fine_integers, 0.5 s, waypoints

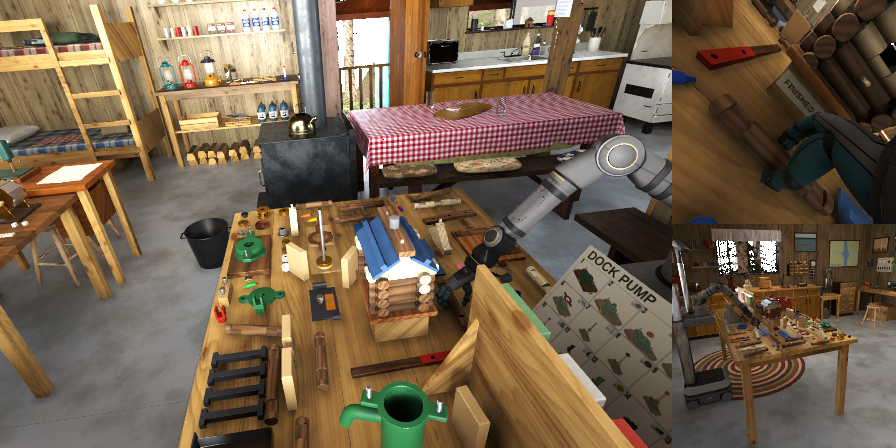R 556 -172 818, 0 0 -100, 100 -1 0, 42, tips 13 12 104, 18 67 105, 4 67 105. Base. Camera 938 579 1545, -8 -87 -49, -99 12 -6
55602,-17205,81819,-22327,-22093,-20,4201,1277,1206,10442,1771,6671,10548,350,6663,10534,0,0,0

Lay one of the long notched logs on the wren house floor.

55605,-17201,81865,-22321,-22085,-30,3044,1283,1800,10446,1769,5956,10552,352,5990,10535,-6,-6,0
